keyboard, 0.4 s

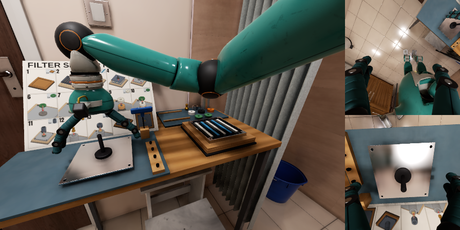R -191 194 281, -1 100 -1, -94 -2 -33, 126, tips 0 -93 133, 12 92 135, -12 92 135. L -298 -138 -91, 0 100 0, 62 0 78, 126, tips 0 75 145, 12 -74 147, -12 -74 147. Base. Head -52 22. Camera 251, 0 37 93, 100 0 0

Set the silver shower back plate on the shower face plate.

R> a1 f26
